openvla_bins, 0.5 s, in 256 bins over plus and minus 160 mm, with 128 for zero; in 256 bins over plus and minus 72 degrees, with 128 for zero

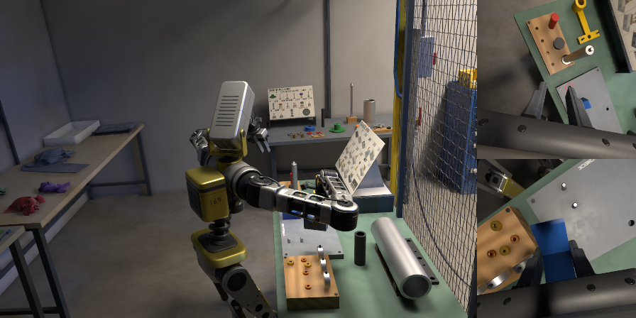R 315 257 1590, -14 89 44, 38 -36 85, 40. L 136 -47 2012, 44 75 48, 73 0 -68, 32. Base. Camera 1775, -10 -93 -35

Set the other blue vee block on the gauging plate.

82 152 198 126 102 119 62 128 128 128 128 128 128 73 128 128 128
